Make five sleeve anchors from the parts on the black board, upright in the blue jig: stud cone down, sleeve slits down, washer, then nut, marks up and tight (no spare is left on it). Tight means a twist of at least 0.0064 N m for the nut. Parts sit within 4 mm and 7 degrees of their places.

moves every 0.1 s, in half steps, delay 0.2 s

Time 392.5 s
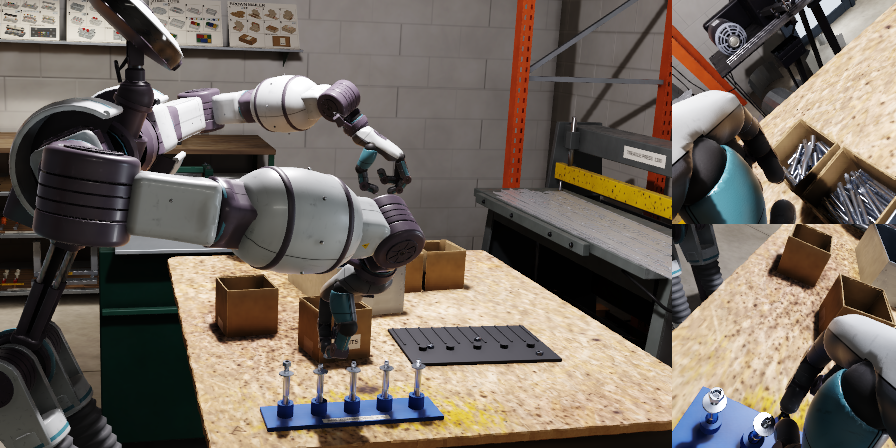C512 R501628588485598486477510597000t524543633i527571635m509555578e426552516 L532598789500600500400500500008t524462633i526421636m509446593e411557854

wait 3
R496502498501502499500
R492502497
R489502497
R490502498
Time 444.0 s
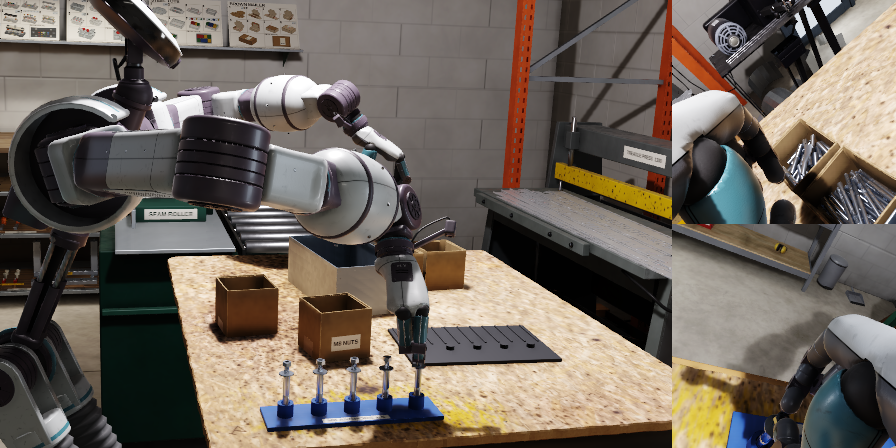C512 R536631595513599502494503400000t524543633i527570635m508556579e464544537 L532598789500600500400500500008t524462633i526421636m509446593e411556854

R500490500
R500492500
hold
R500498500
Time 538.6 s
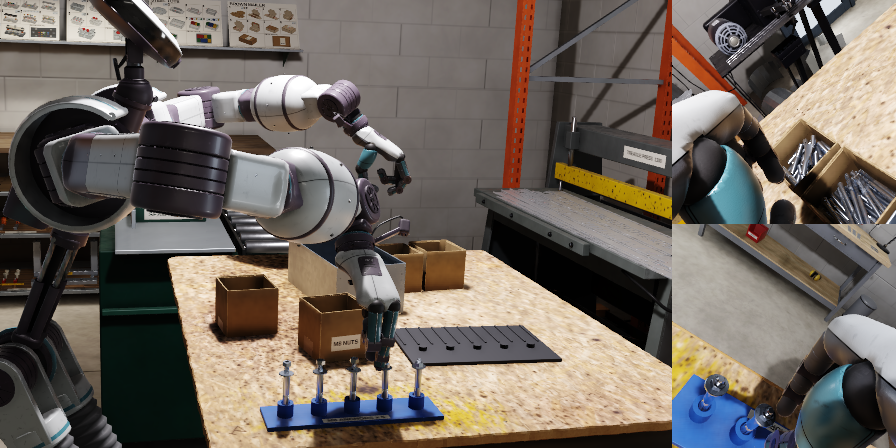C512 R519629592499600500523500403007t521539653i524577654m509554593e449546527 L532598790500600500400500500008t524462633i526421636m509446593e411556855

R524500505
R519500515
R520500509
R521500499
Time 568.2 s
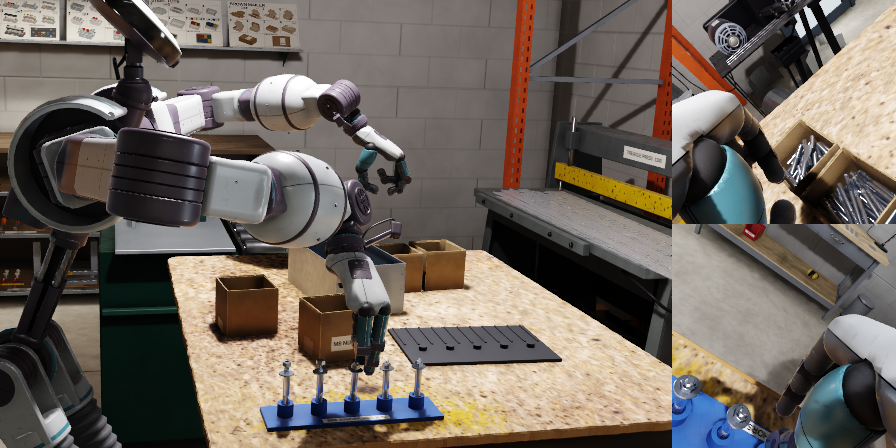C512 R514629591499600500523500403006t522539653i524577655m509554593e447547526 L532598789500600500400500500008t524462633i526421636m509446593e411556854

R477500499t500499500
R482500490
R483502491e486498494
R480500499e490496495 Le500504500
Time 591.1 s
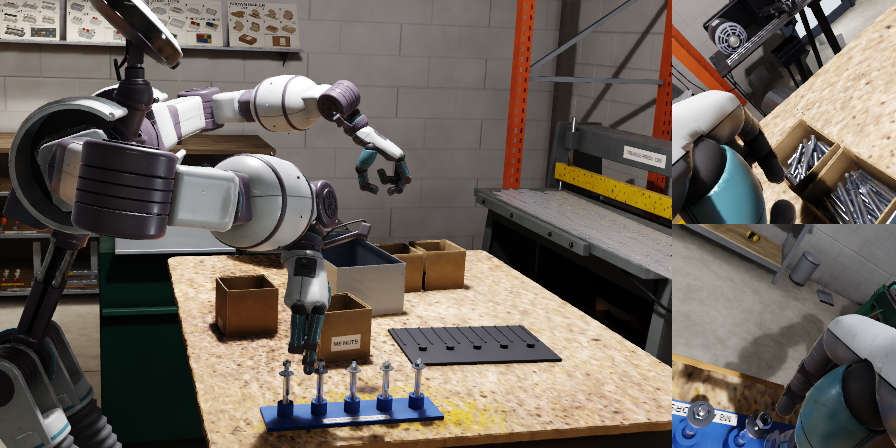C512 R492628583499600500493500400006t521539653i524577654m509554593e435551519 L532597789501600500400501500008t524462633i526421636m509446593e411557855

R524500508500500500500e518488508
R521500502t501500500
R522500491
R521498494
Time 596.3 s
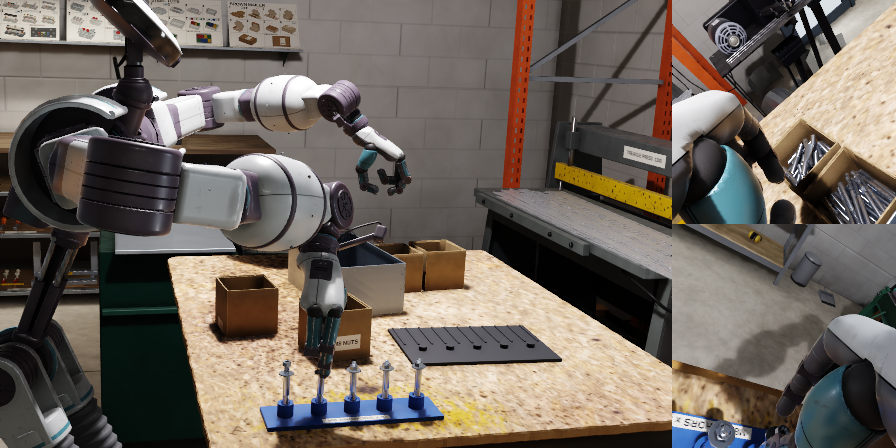C512 R499628583499600500493500400009t521537654i524577655m509554593e438549521 L532598789500600500400500500008t524462633i526421636m509446593e411556854

R504498540t500501500
R492498535e526488514
R481500521
R479500504
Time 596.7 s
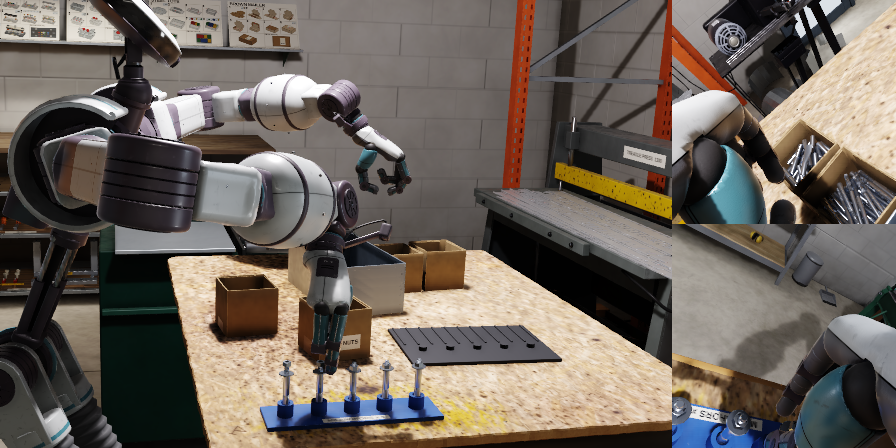C512 R501628588499600500493500400006t522539653i524577655m509554593e443548523 L532598789500600500400500500008t524462633i526421636m509446593e411556854

R479498495
R479500498
R481500506
R483500505
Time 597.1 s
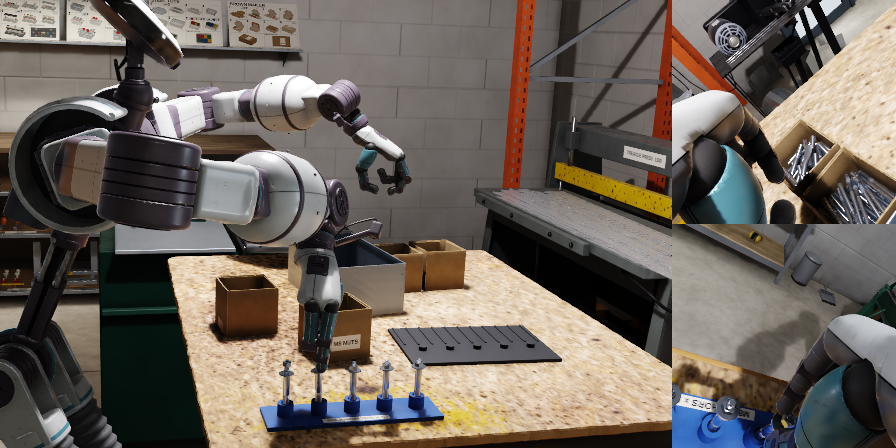C512 R496628589500600500493500400007t522539653i524579655m509554593e442548523 L532597789500600500400500500008t524462633i526421636m509446593e411557854

R482500495
R485500475
R491502459
R504502463
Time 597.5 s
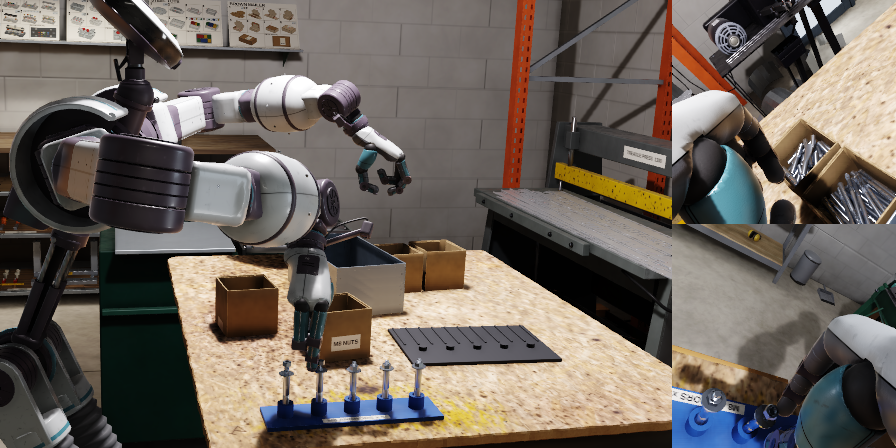C512 R493628588499600500493500400007t522539653i524577655m509554593e439549521 L532598790500600500400500500008t524462633i526421636m509446593e411557855

R516500479
R524500499
R525500509e521488508
R523500504e515488508 Le500500500
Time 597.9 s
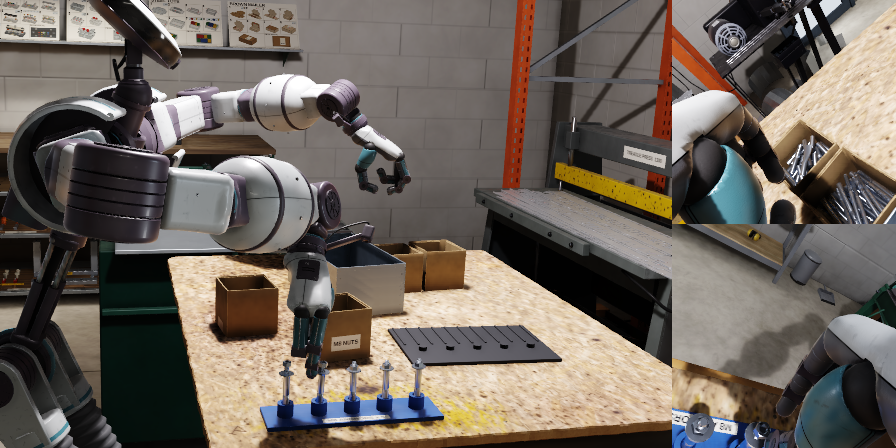C512 R495628583499600501493501400007t521539653i524577655m509554593e435551520 L532597789501600500400501500008t524462633i526421636m509446593e411557854

R522500491t502501500
R523498492
R517506503t502503499
R512498524
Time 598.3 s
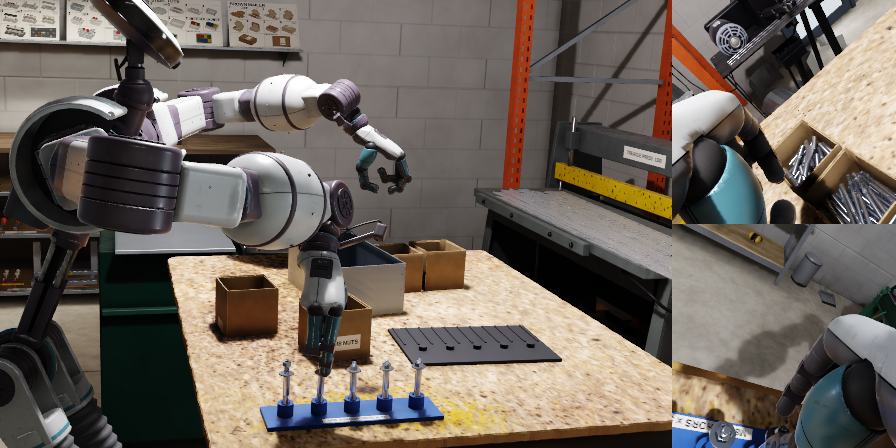C512 R499629583499600500493500400008t521538654i524577655m509554593e438549521 L532598790500600500400500500008t524462633i526421636m509446593e411557854

R503498541t500501500
R490500536t499499500
R481500521
R479500504
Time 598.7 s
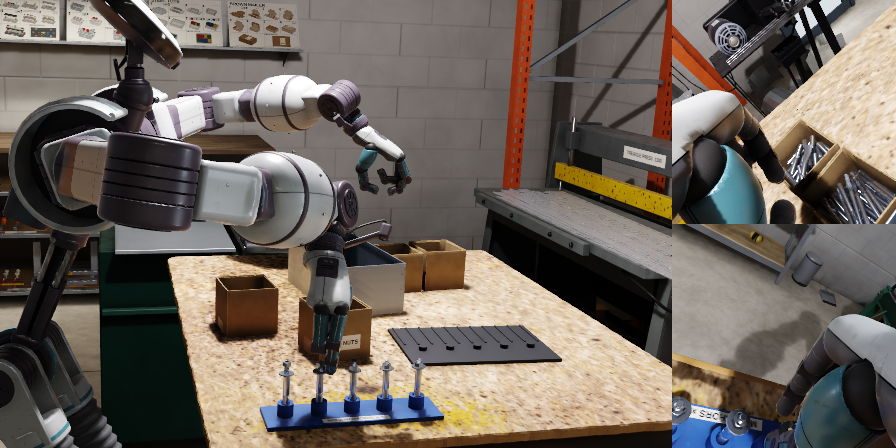C512 R500629589499600500493500400006t522539653i524577655m509554593e444548524 L532598790500600500400500500008t524462633i526421636m509446593e411557854

R480500494
R482500498
R481500506e497496500
R480500505e492496494
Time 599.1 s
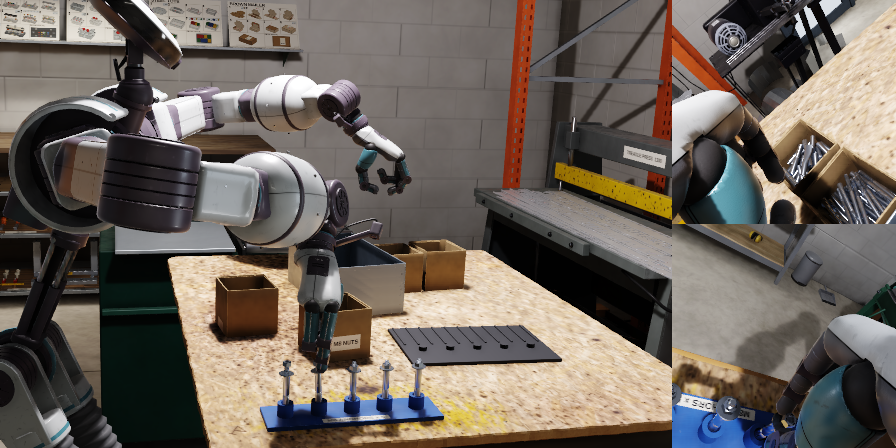C512 R496628589500600500493500400008t521539653i524579655m509554593e442549523 L532597789500600500400500500008t524462633i526421636m509446593e411557854

R480500499e486500494 Le501502501
R486500497
hold
hold
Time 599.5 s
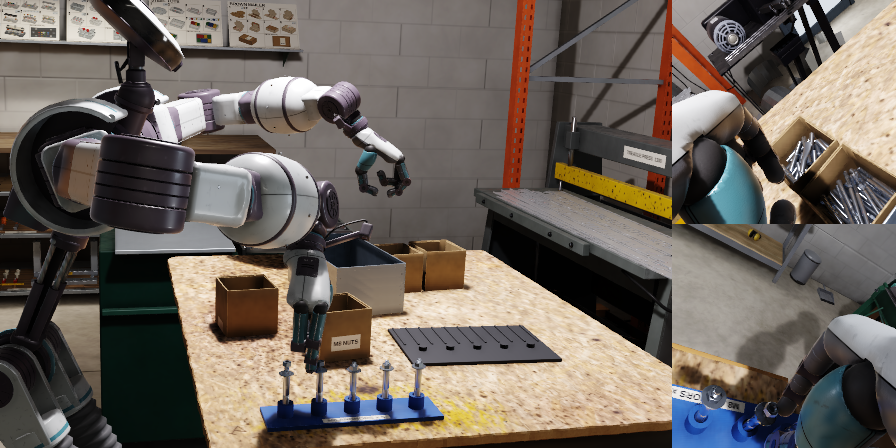C512 R493628590500600500493500400007t521538653i524577655m509554593e440548522 L532597790501600500400501500008t524462633i526421636m509446593e411557855

hold
hold
hold
R496500479
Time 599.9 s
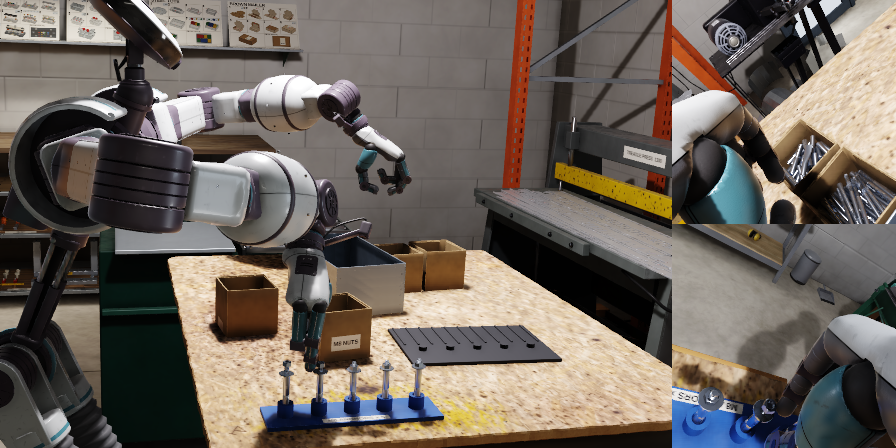C512 R493628589499600500493500400007t521538653i524577655m509554593e441548522 L532598789500600500400500500008t524462633i526421636m509446593e411557854

R497502459
R505502462
R515500481
R523500498
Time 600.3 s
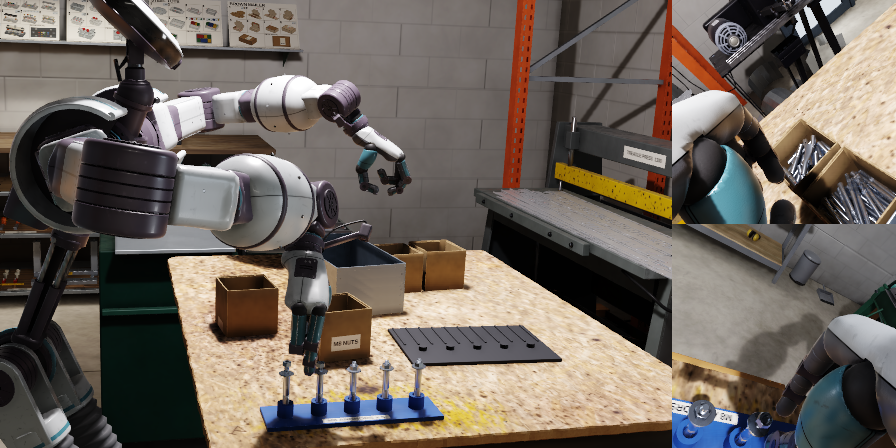C512 R493629583499600501493501400007t521538653i524577655m509554593e435550519 L532597789500600500400500500008t524462633i526421636m509446593e411557854

R524500508
R523500504
R521500494
R520500492t502502500
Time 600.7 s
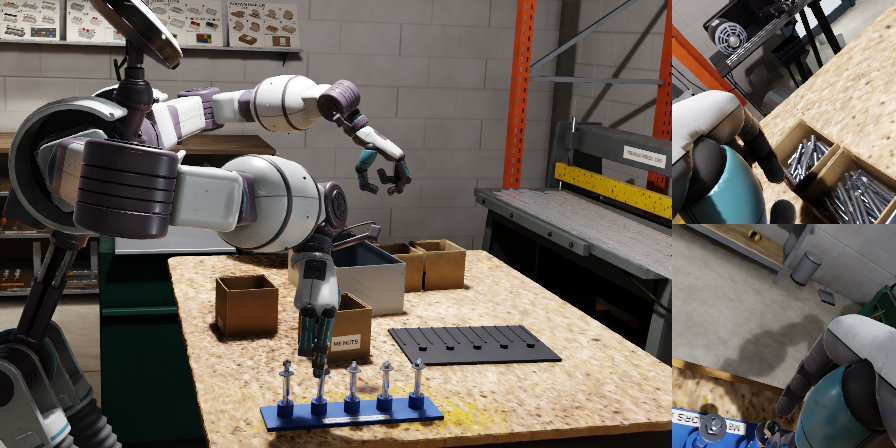C512 R497628584499600500493500400008t520537653i524577655m509554593e437550521 L532598790500600500400500500008t524462633i526421636m509446593e411557854

R518500502t502503500e517490509
R512500524e529486514
R504500543t500501500e539486518
R490500536 Le500496500
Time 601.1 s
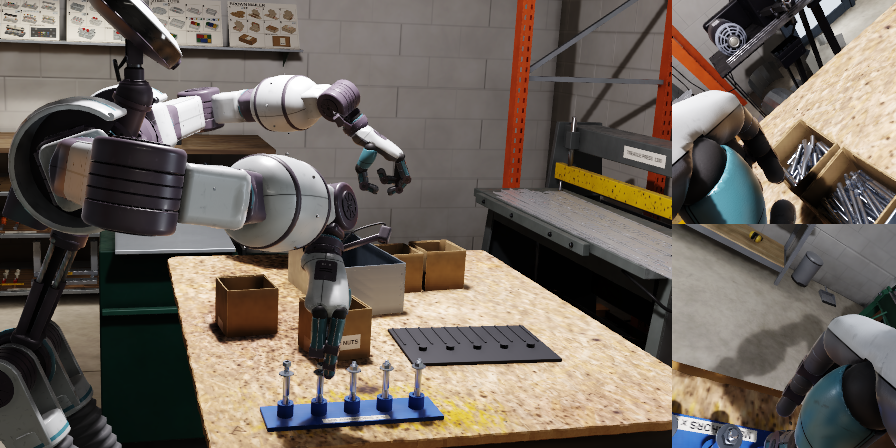C512 R501629584499600500493500400006t522539653i524577655m509554593e441548522 L532597789500600500400500500008t524462633i526421636m509446593e411557854

R482498519e508496506
R479496504t500499500e490504493
R475506494 Le500504500
R482502498e489506494
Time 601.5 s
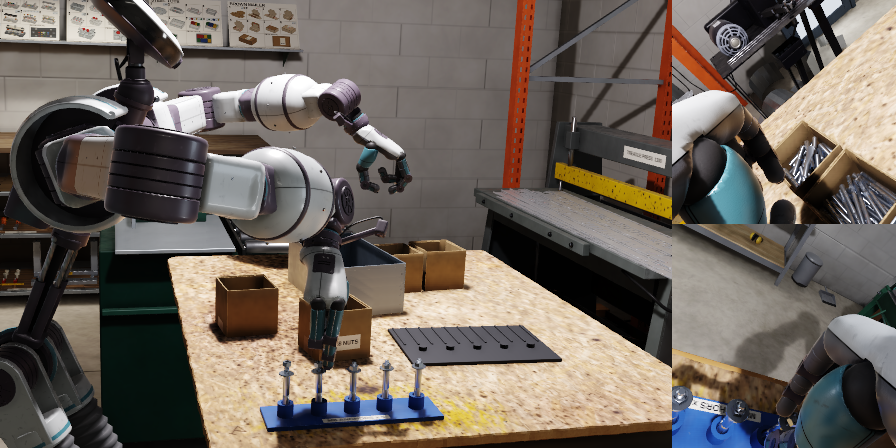C512 R498628590500600500493500400006t522539653i524577655m509554593e444547524 L532598790500600500400500500008t524462633i526421636m509446593e411557855

R483496508
R480504505
R482500495
R487498474
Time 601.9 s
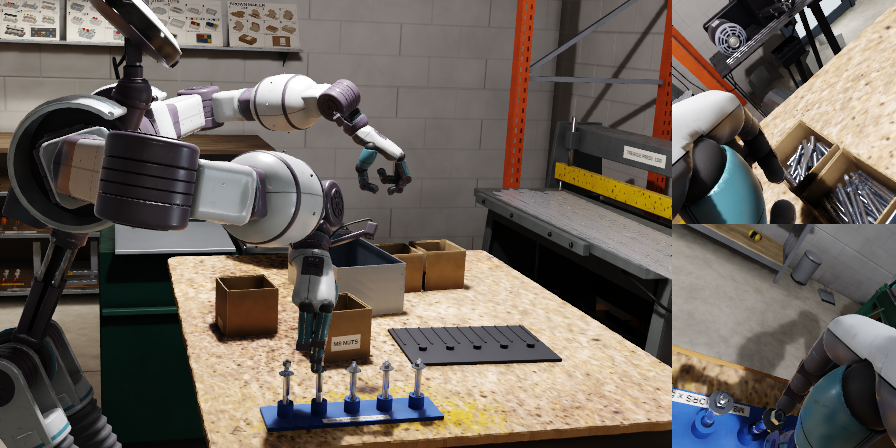C512 R494629590499600500493500400008t522538653i523578655m509554593e442548523 L532598789500600500400500500008t524462633i526421636m509446593e411556854

R491500459
R504500463
R516500482
R524500499
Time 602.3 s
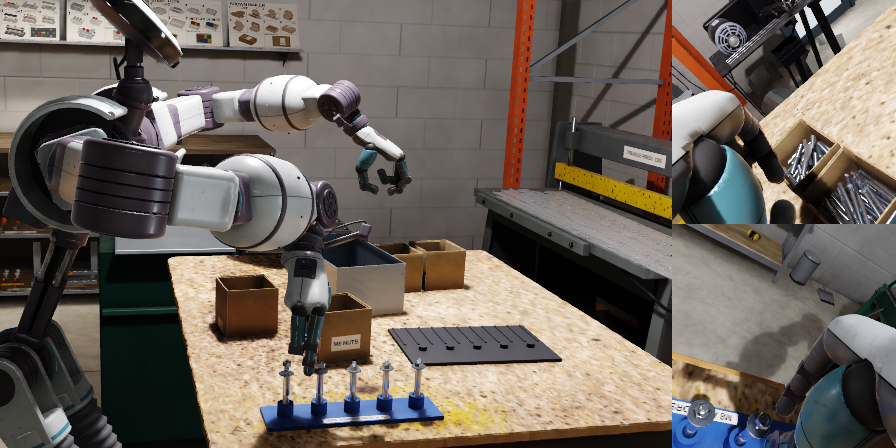C512 R492629584499600500493500400007t522538653i524577655m509554593e436550520 L532598789500600500400500500008t524462633i526421636m509446593e411556855

R524500508
R523500504
R523500492t501502500
R520500492
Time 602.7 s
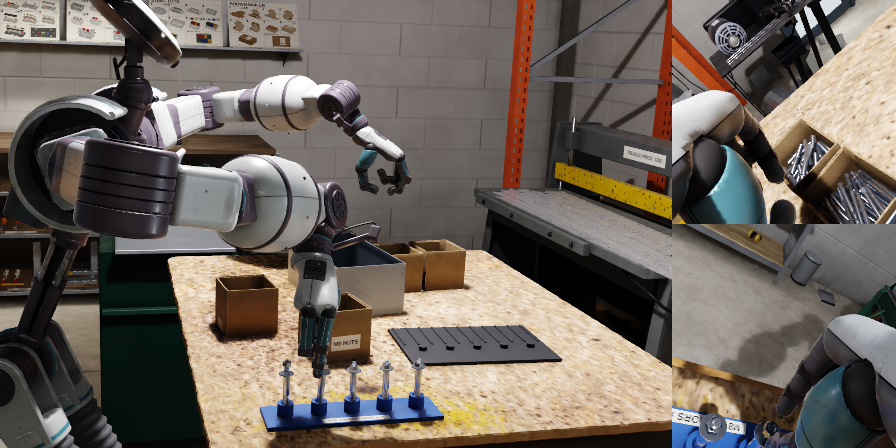C512 R497629584499600500493500400009t520537653i524577655m509554593e437550521 L532598790500600500400500500008t524462633i526421636m509446593e411556854

R517500503t501503500
R512500524e531486515
R504500540e539482521
R493498537t500499500
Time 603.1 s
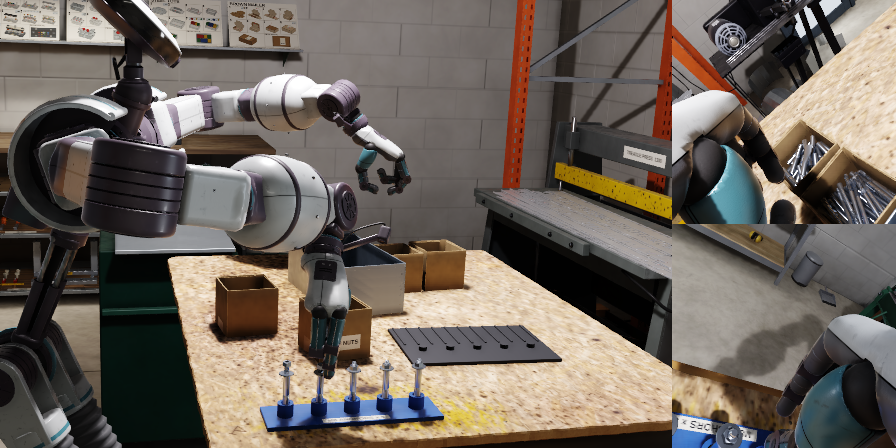C512 R501629584499600500493500400006t521539653i524577655m509554593e439549521 L532597789500600500400500500008t524462633i526421636m509446593e411556854

R482498519t500499500
R476502503
R479500495
R482500498
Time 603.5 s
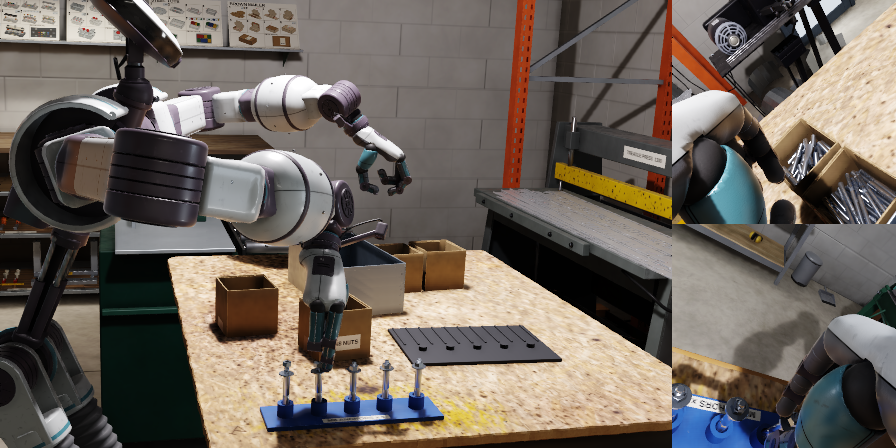C512 R499629590499600500493500400007t521539653i524577655m509554593e445547524 L532598790500600500400500500008t524462633i526421636m509446593e411556854

R481500506
R479500506
R480500497
R485500475
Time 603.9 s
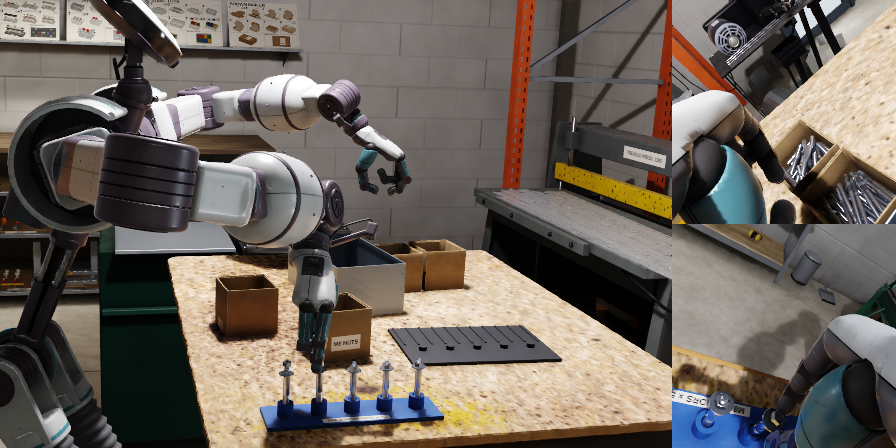C512 R495629590500600500493500400008t521539653i523579655m509554593e442548523 L532597789500600500400500500008t524462633i526421636m509446593e411556854

R493500457
R505500462
R518500481
R523500501
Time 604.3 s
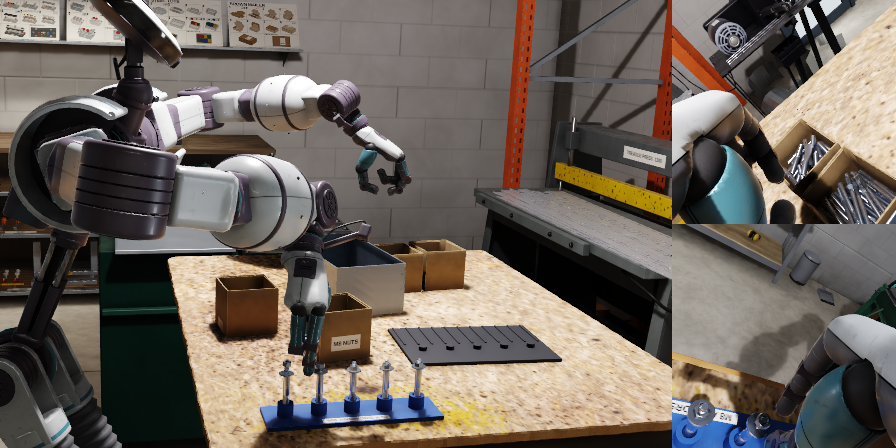C512 R492629584499600500493500400007t521539653i524577655m509554593e436550520 L532598789500600500400500500008t524462633i526421636m509446593e411556855

R524500508
R523500504e517490509
R520500492e507490504 Le501504501
R520500492t502502499
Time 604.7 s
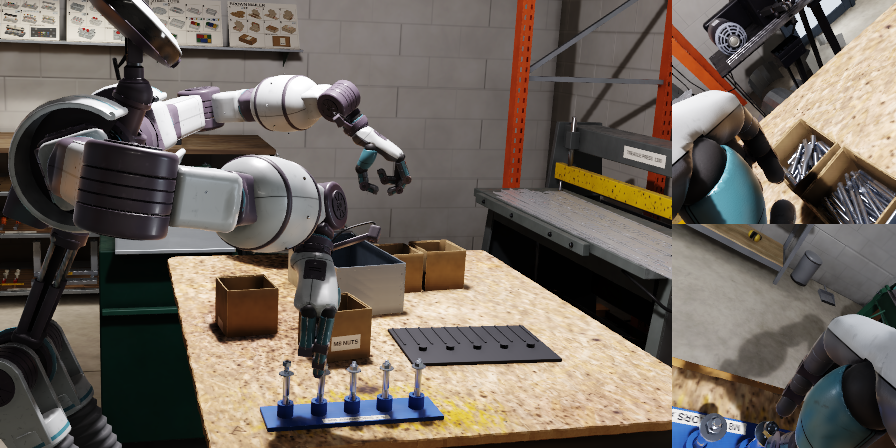C512 R497629584499600500493500400008t520537654i524577655m509554593e437550520 L532598790500600500400500500008t524462633i526421636m509446593e411556854

R517502503t501503499
R515496525
R503502541t500501500
R490502536
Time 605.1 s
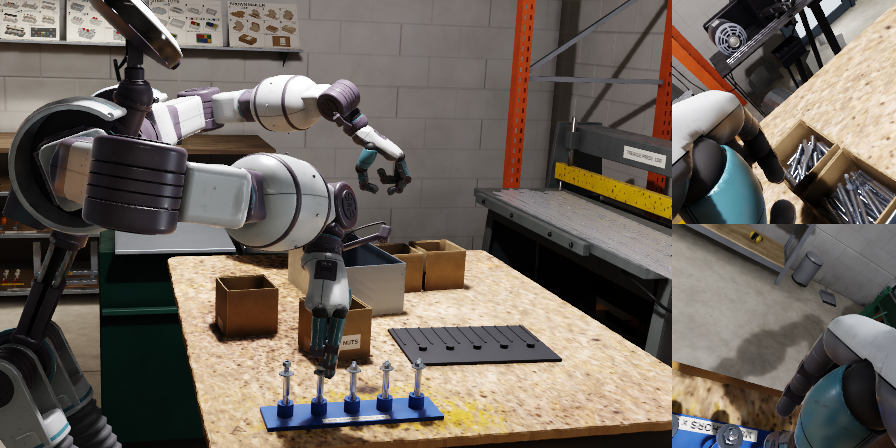C512 R501629585499600500493500400006t522539653i524577655m509554593e441548522 L532597789501600500400501500008t524462633i526421636m509446593e411557854

R482500519t500499500
R477500502
R479500495
R482500498
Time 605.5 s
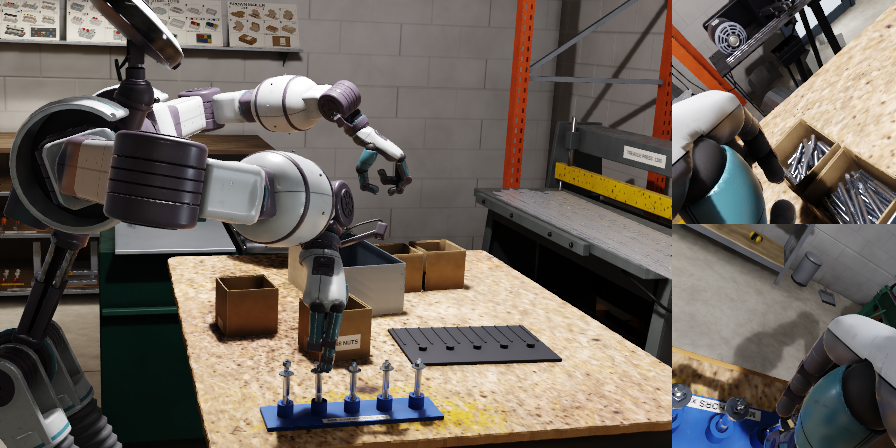C512 R498629590500600500493500400007t522539653i524578655m509554593e444548524 L532598790500600500400500500008t524462633i526421636m509446593e411557854

R481500506
R480500505
R480500499
hold
